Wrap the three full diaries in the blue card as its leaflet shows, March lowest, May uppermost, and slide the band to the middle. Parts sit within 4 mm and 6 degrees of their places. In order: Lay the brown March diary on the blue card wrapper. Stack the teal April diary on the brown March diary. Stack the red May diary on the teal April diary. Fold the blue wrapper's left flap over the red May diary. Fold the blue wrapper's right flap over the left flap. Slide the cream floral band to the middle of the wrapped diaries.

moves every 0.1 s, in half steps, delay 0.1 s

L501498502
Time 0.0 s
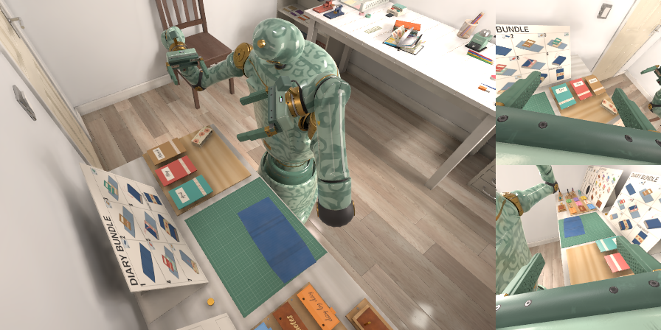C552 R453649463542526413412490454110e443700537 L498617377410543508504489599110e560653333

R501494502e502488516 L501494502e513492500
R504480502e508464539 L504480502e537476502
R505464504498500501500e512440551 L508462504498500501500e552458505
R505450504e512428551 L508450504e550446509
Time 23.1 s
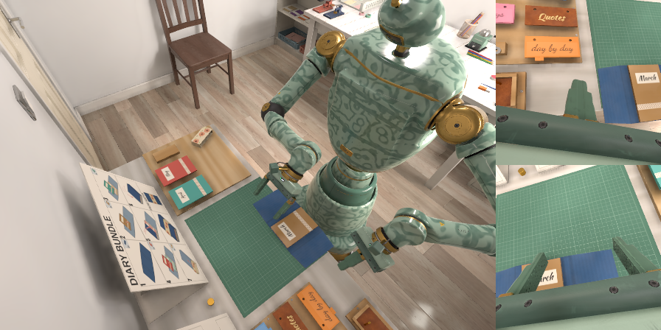C552 R514701364445573461442499581100e524675455 L570698312437574478465499594000e678658319

R400500540
R400500540
R400500540499500502500
R400500540
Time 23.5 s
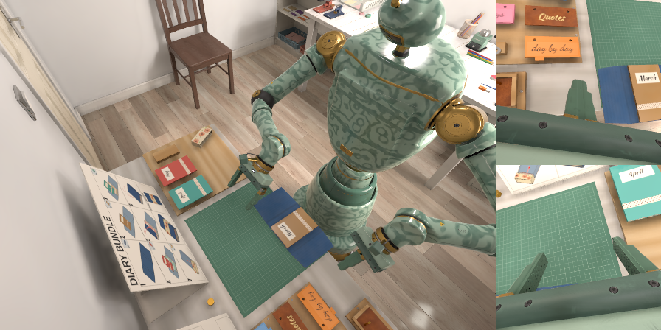C552 R491702372445574461442500582100e516670467 L570698312437574477465499594000e678658319

R400500540
R402500541
R408500537500502500500
R416500535
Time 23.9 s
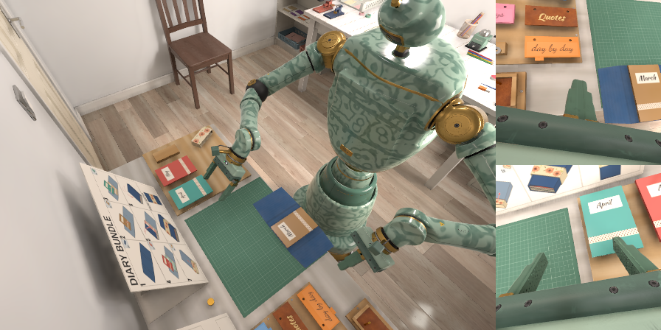C552 R469702381445574461442500582100e511665474 L570698312437574477465499594000e678658319

R437500526
R460498515
R482498509
hold
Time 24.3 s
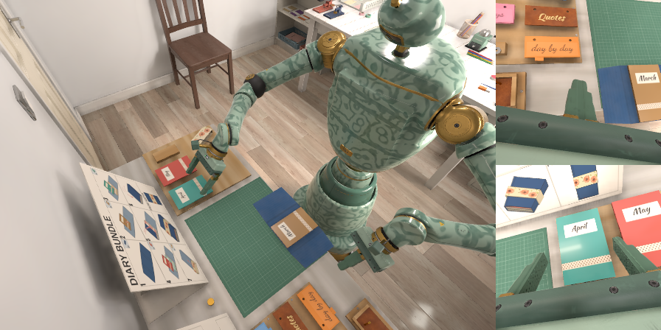C552 R457703385445574462443500582100e510663475 L570698312437574477465499594000e678658319

hold
hold
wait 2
R494514495
R485528490502498501500
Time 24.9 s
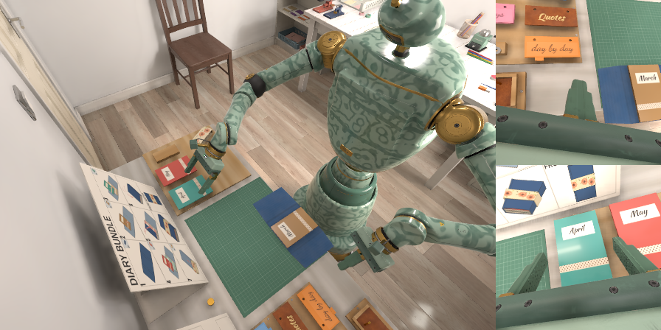C552 R456703385444574461443500582100e510663474 L570698312437574477465499594000e678658319

R485530490
R492524494
R496522498
R498520499
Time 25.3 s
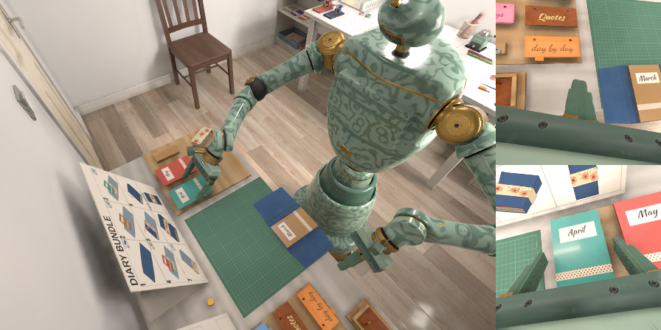C552 R453709383445574462442499582100e512664471 L570698312437574477465499594000e678658319

R500512500
hold
hold
R500498500500500500483
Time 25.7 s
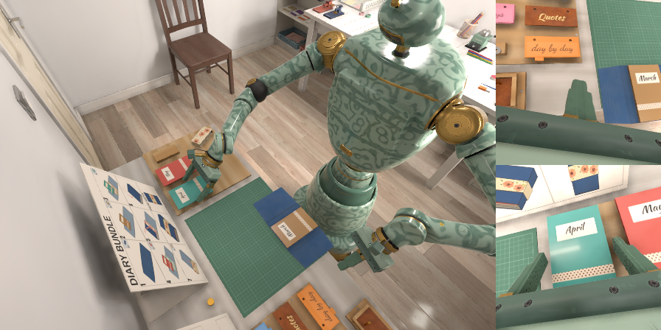C552 R453712383445574462442499582100e512665471 L570698312437574477465499594000e678658319

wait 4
R500498500500500500493
R502498501500500500504
R502498501
hold
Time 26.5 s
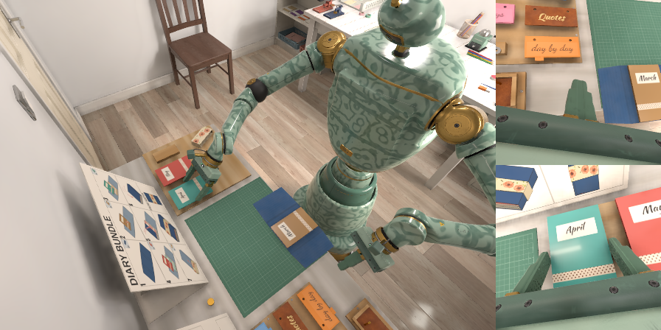C552 R453712383445574462442499582089e512665471 L570698312437574477465499594000e678658319

hold
hold
R504478500
R511460497
R535458489
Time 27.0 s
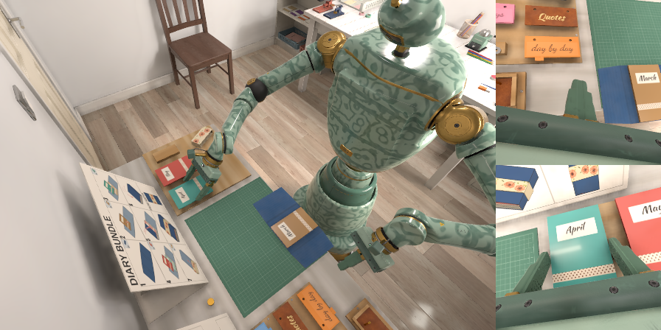C552 R454708383445574462442499582089e511664471 L570698312437574477465499594000e678658319

R560464480
R578474471
R592484467
R596494467
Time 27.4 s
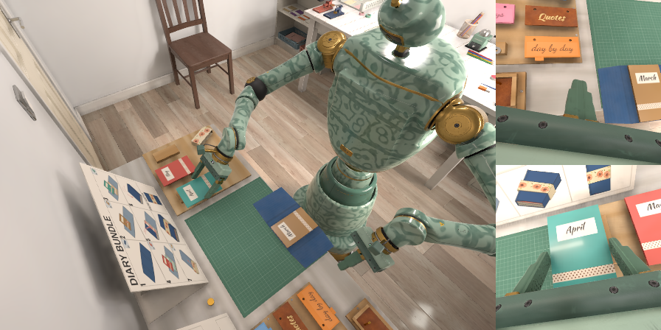C552 R468702378444574462442499582089e512665470 L570698312437574477465499594000e678658319

R597500465
R597500465
R599500466
R597500465
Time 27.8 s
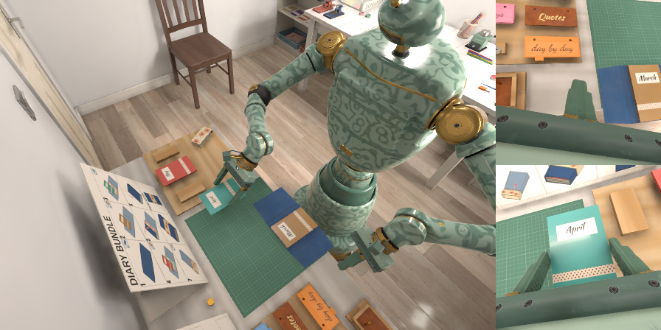C552 R489701371444574461442499582089e517670463 L570698312437574477465499594000e678658319

R597502465501498498500
R596502467
R596500467
R596500467
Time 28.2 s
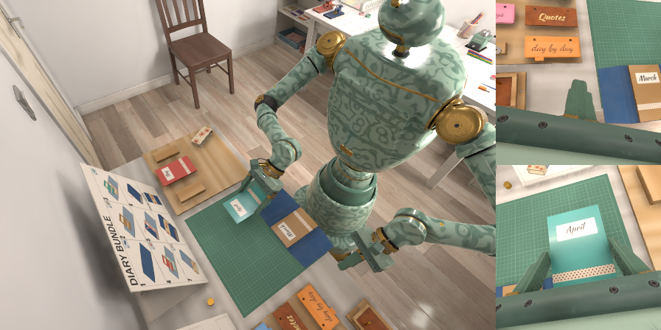C552 R510701364445574461442499581089e525674453 L570698312437574477465499594000e678658319

R596500467
R594506468
R590514471
R579524474
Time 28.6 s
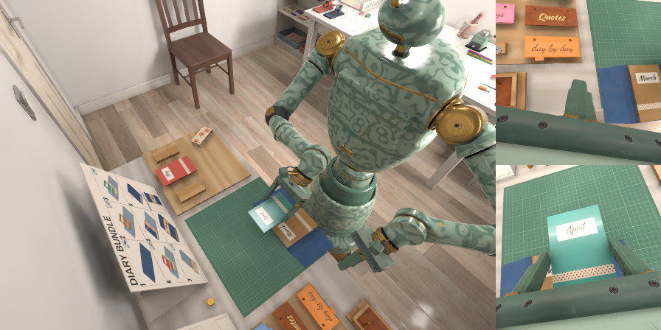C552 R531702356445574461442499581089e536678442 L570698312437574477465499594000e678658319

R567536476
R550534483
R535526489
R518512496
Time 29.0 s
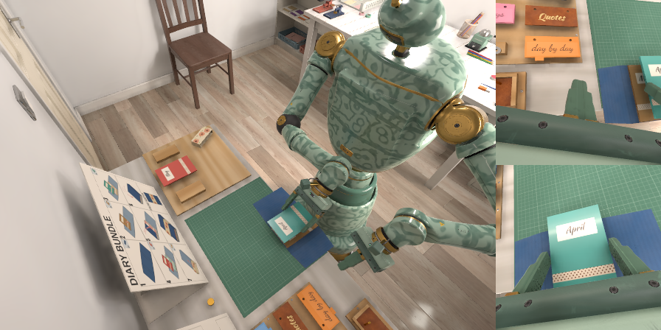C552 R545709352445574461442499581089e544680437 L570698311437574477465499594000e678658319

hold
R502500501
hold
hold
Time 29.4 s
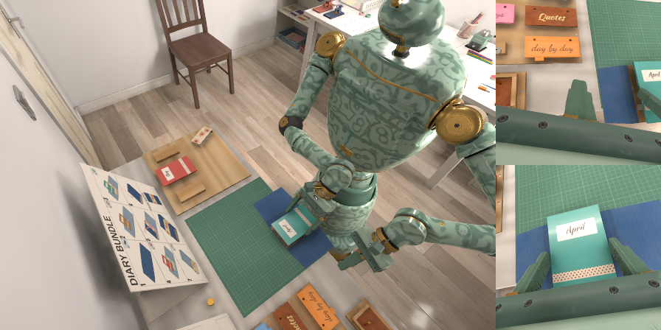C552 R546710352445574461442499581089e545681437 L570698312437574477465499594000e678658319

hold
R499508502
R499516502
R501516503
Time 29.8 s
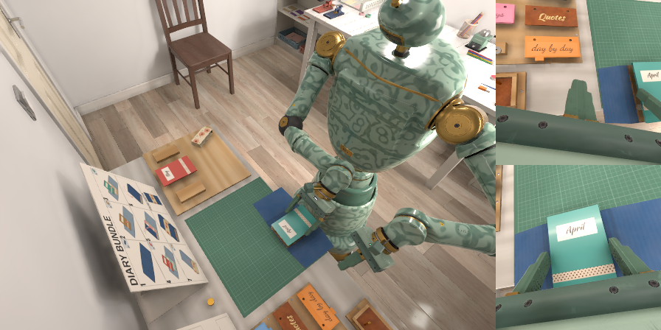C552 R546712352445574461442499581089e545681437 L570698312437574477465499594000e678658319

R501512503
hold
R500502500500500500511
hold
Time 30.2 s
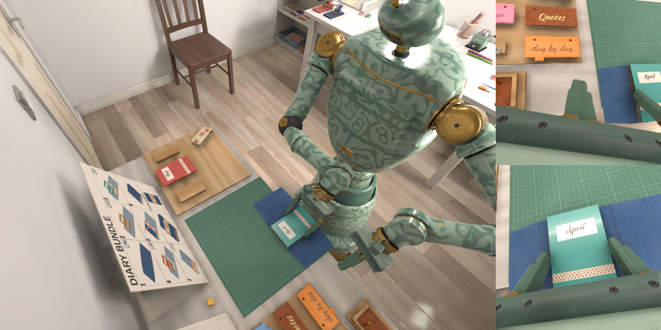C552 R546714352445574461442499581090e545681438 L570698312437574477465499594000e678658319

hold
hold
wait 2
R498476504
R489452508e484490501
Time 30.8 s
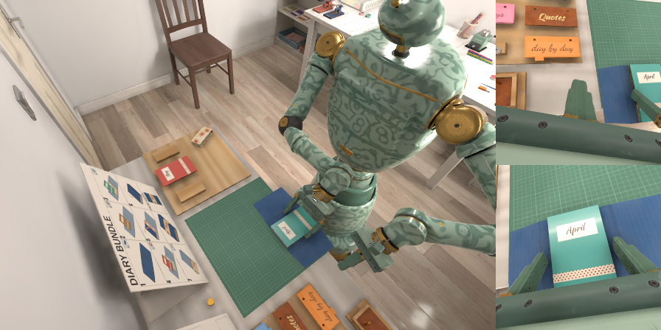C552 R546712352445574461441499581100e544681438 L570698311437574477465499594000e678658319

R462446521
R434448535500500500503
R418460545
R408472551
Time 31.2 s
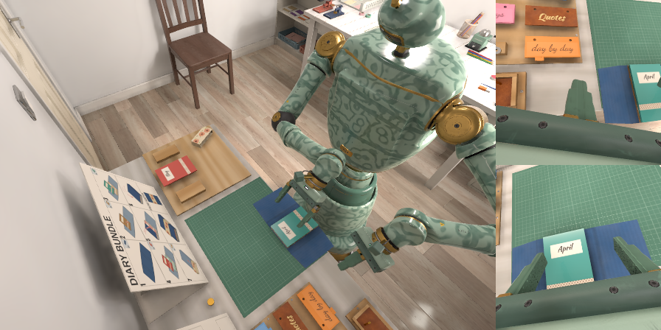C552 R533702359445574460441500581103e535679444 L570698312437574477465499594000e678658319

R402486553499502502500
R401496552
R402500553
R402498553
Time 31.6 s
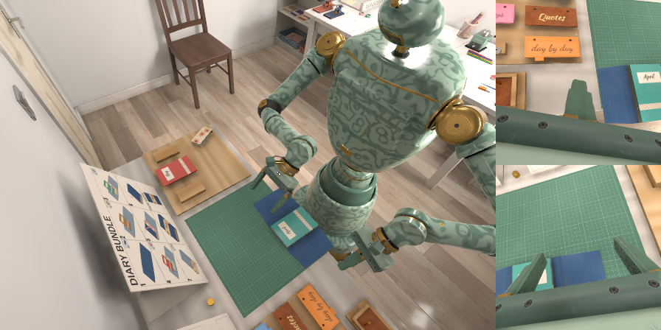C552 R512700370445573461442500581103e522676459 L570698312437574478465499594000e678658319

R402500553
R402500553
R401500554497500501500
R404500553
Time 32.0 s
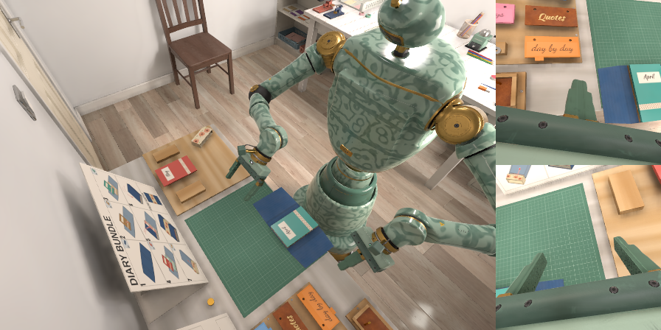C552 R490701381445573460442500581103e514670474 L570698311437574478465499594000e678658319

R404498553
R404500553
R404500553
R404498553
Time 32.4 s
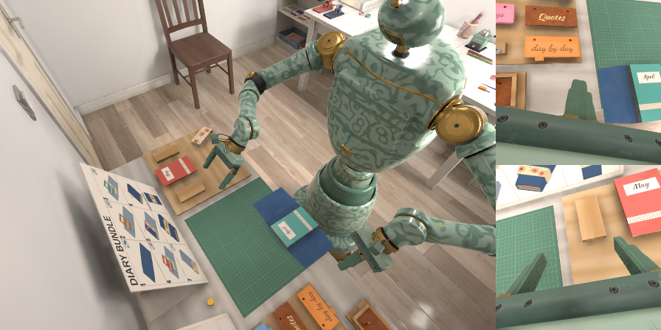C552 R468701393445574460442500581103e510665486 L570698312437574477465499594000e678658319

R404498553499502502500
R407500553
R410500550
R419500546
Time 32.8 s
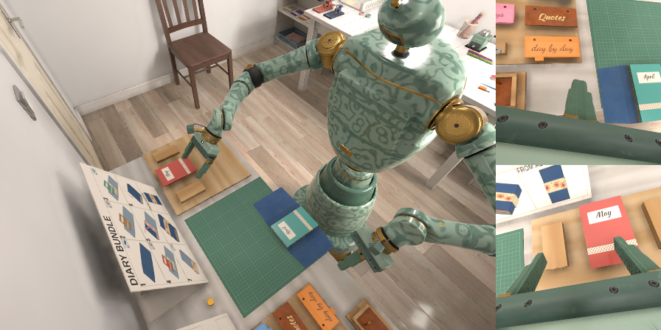C552 R447701404445573461442500582103e509661491 L570698312437574477465499594000e678658319

R442500533
R464498522
R485498510
R496500503
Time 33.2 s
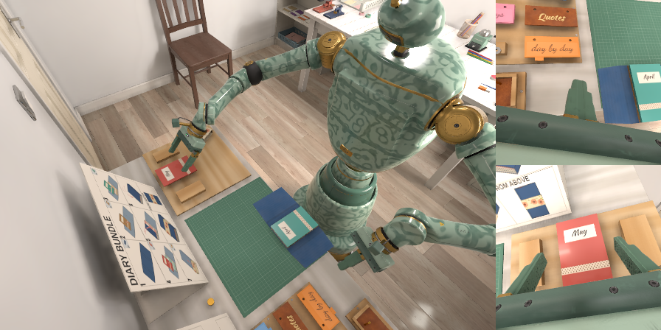C552 R438701409445573460442500582103e508659491 L570698312437574477465499594000e678658319

hold
hold
R497516496
R493532492503500499500
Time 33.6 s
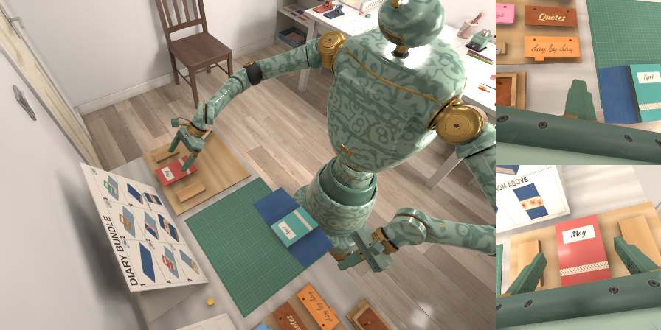C552 R437703409445573460442500582103e508659490 L570698312437574477465499594000e678658319

R493536492
R494530495502500501500
R499526497
R500520500
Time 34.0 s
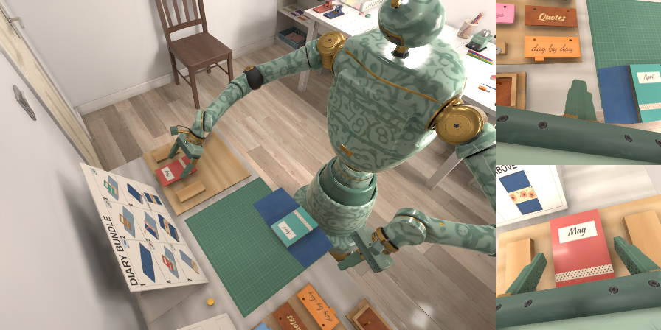C552 R436710407445574462442499582103e509662486 L570698312437574477465499594000e678658319

R499512502
hold
hold
R501498498500500500480
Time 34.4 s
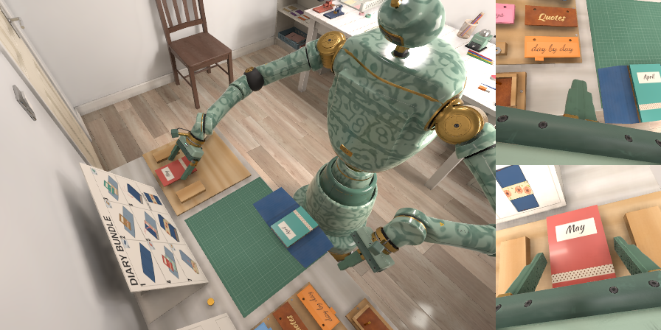C552 R436712407445574462442499582103e509662486 L570698312437574477465499594000e678658319

hold
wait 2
R501498503500500500493
R501498503500500500504
hold
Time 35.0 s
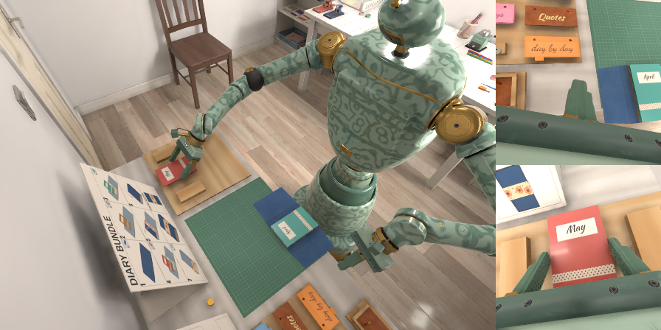C552 R436712407445574462442499582089e509662486 L570698312437574477465499594000e678658319

hold
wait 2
R505478498
R513460493
R533456484
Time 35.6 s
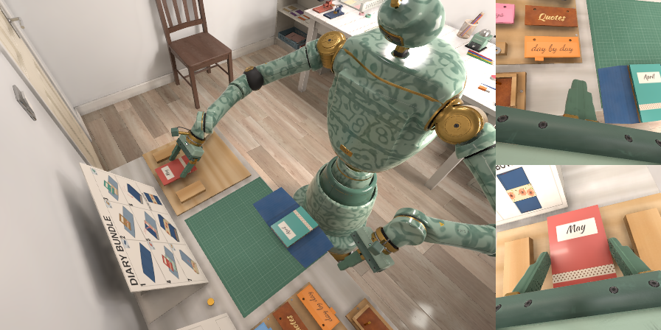C552 R437708406445574462442499582089e509661487 L570698312437574477465499594000e678658319

R556462471
R575474460
R588484454
R593492452
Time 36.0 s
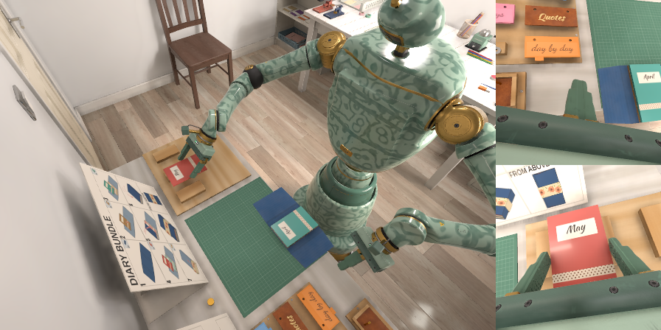C552 R452701399444574462442499582089e509662487 L570698312437574477465499594000e678658319

R593500452
R593502452
R593500452
R593500452
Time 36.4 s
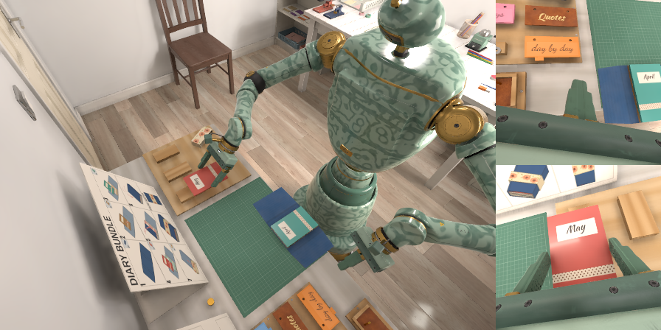C552 R473701389444573462442499582089e511666481 L570698312437574477465499594000e678658319

R593502452
R592502454
R592500454500498500500
R592500454
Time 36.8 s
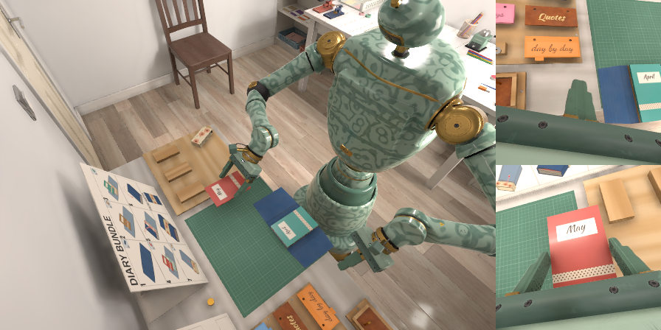C552 R493701378444573461442499581089e515671471 L570698312437574477465499594000e678658319

R592500454
R592500454
R592500454
R592500454
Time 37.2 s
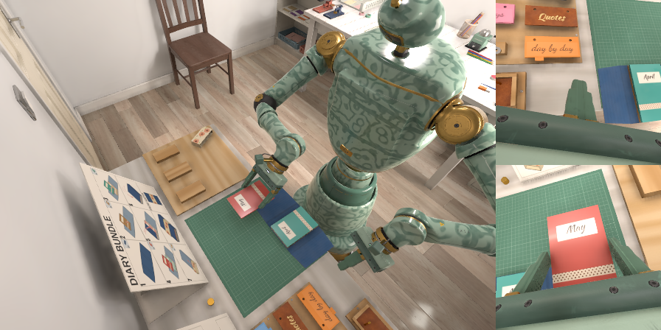C552 R513701368444573461442499581089e523676457 L570698312437574477465499594000e678658319

R594500455
R591504455
R587508455
R580520461
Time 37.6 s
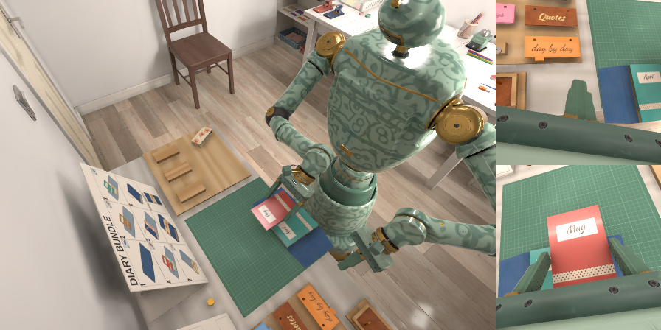C552 R533702358444573461442499581089e535679443 L570698312437574477465499594000e678658319

R569528468
R552528475
R536524483
R518512491
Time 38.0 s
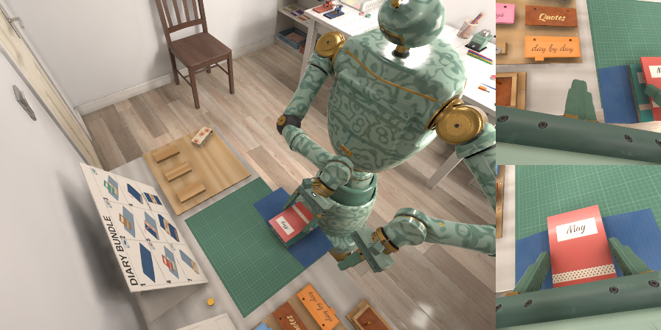C552 R545708352444573461442499581089e544680437 L570698312437574477465499594000e678658319

R505502498
hold
hold
hold
R502508501
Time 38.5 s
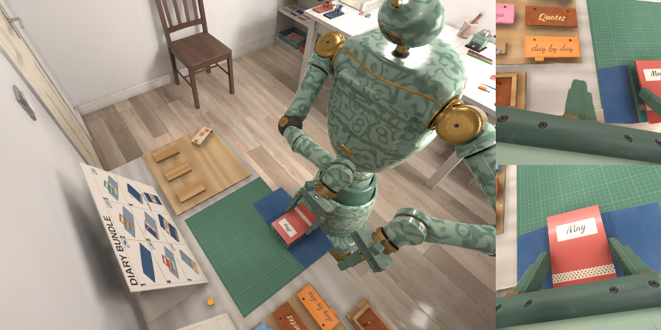C552 R546709352444573461442499581089e544680437 L570698312437574477465499594000e678658319

R503518499
R503518499
R503510499
R500504500
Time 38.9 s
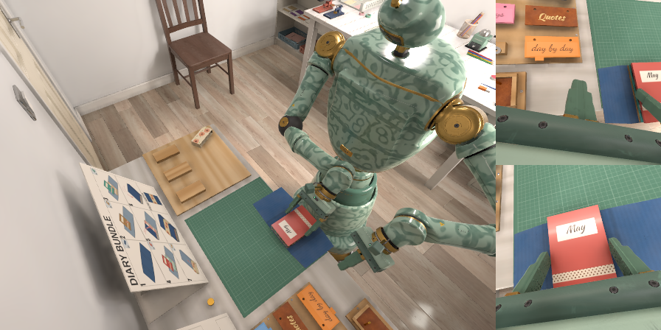C552 R546712351444573461442499581089e544681437 L570698311437574477465499594000e678658319

R499502502500500500511
hold
hold
hold
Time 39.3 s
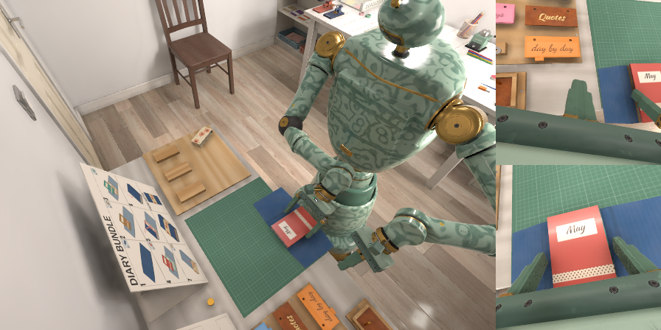C552 R546713351444573461442499581100e544681437 L570698312437574477465499594000e678658319

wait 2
R500476500498498499500 L506512514498498504500e511512508
R497458501498494499500 L514526530495498509500
R492468503497484496500 L519538542494498515500
R486486504497476494460 L521544550493496517500
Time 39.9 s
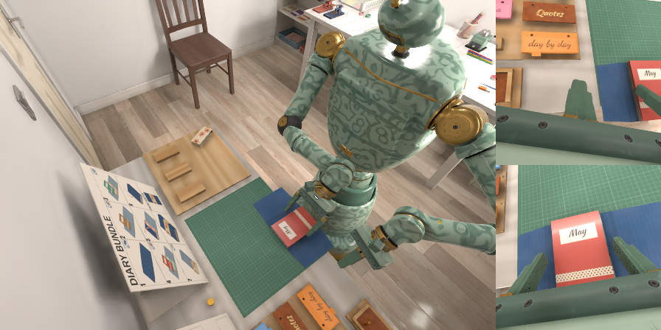C552 R546707351446573458438500579100e541679438 L572702316434570475464499593000e682661322

R483496507495472493460 L523548555493496517500
R485498508495470493460 L522548552493498517500
R486498506495470493460 L515550540495498513500
R486498506496470491460 L508554527495498509500
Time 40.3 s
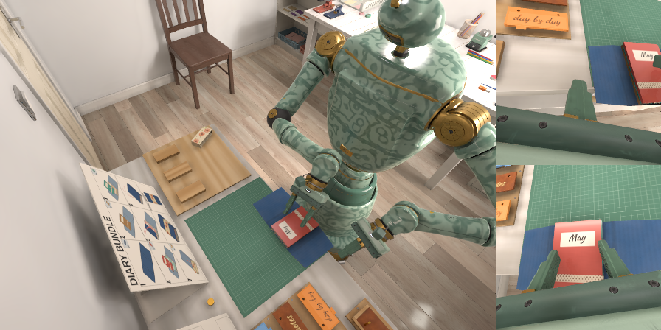C552 R542707353461574446423506564043e530676447 L577713327426560470462498592000e688669330

R483500507496468491473 L497556519
R483498507495470493500 L486548518499500502500e491548534
R485500508495472493500 L477530526
R486502509497474494500 L473512533
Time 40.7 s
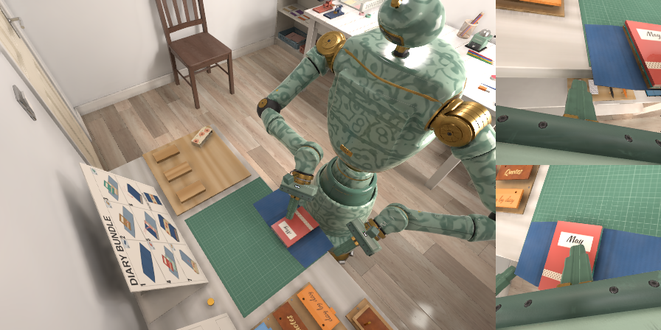C552 R539707354479574436411513544000e521673456 L576724331424558469461499592000e687679337

R490512506497484496500 L473502533
R492524503498494499500 L478500529
R495530502 L487498516
R495526502 L496500507
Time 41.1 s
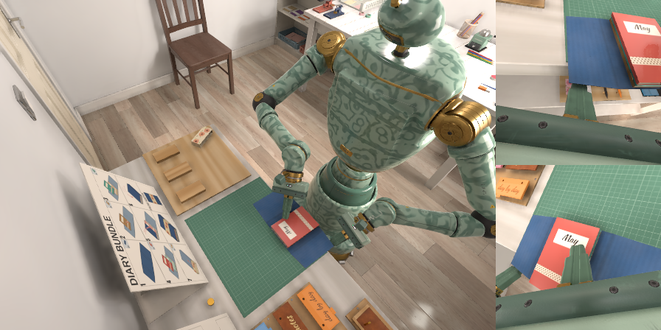C552 R537711355488574434408516535000e520673460 L570725338424557469461499592000e682685340

R497514501 L499500502
R499506502500500500500
hold
hold
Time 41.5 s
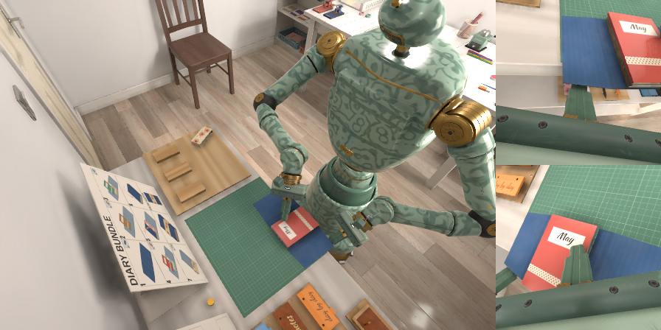C552 R536713355488573433408516534000e520674460 L570725338424557469461499592000e682685340

hold
R499508502 L500484500
L500470500
L500460500
L500456500
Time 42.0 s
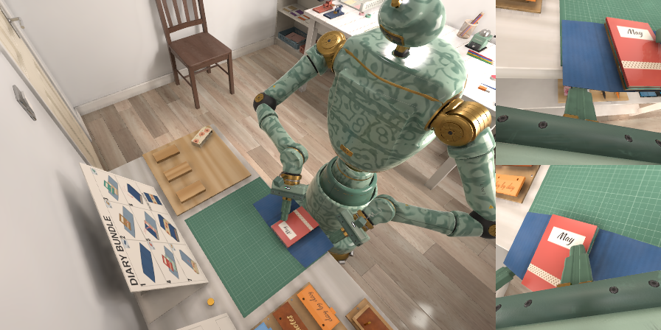C552 R536713355488573433407516534000e520674460 L570721338424557469461499592000e682684339

L499464497
L497470496500502500500
L482460504504508500500
L467450516507516499500
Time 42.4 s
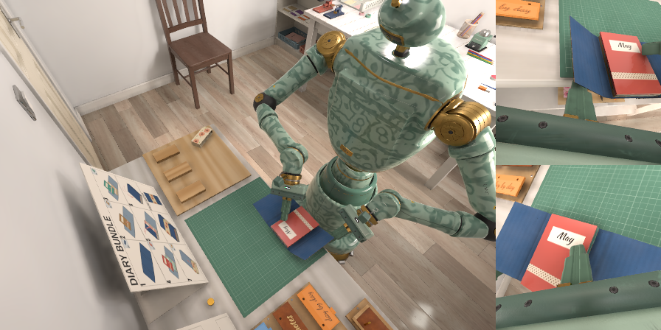C552 R536713355488573433407516534000e520674461 L569713338424558470463498593000e680681335

L452454527508522497500e455494474
L446468530510524498500
L447484528510524498500
L453496520511524497500
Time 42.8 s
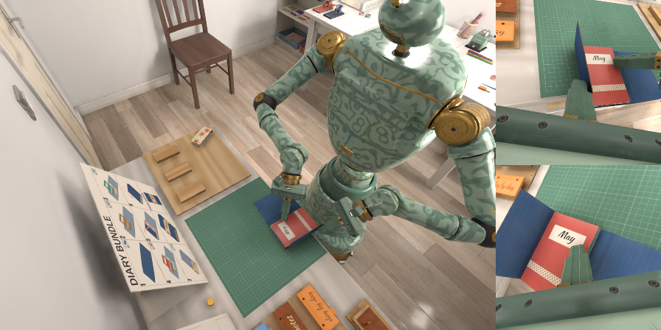C552 R536713355488573433407516534000e520674461 L559704344421560487478492597000e670680329

L460504515511524497500
R500508500 L468510513508520497500
L476516512505516498500
L481518510505510498500
